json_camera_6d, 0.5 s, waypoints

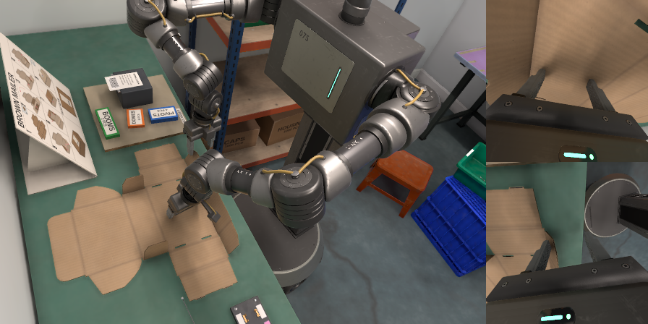R -139 -49 1219, -16 63 76, 79 -38 48, 65. L -177 136 1109, -33 40 86, -79 38 -48, 80. Camera 973, 16 -63 -76
{"right": {"position": [-0.139, -0.049, 1.219], "rotation": [-0.591, -0.677, 0.440, 0.791, -0.378, 0.481], "gripper": 0.065}, "left": {"position": [-0.177, 0.136, 1.109], "rotation": [0.515, 0.835, -0.192, -0.792, 0.378, -0.480], "gripper": 0.080}}

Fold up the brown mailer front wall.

{"right": {"position": [-0.189, -0.031, 1.200], "rotation": [-0.591, -0.676, 0.440, 0.791, -0.378, 0.481], "gripper": 0.085}, "left": {"position": [-0.178, 0.147, 1.121], "rotation": [0.519, 0.832, -0.199, -0.793, 0.381, -0.476], "gripper": 0.080}}
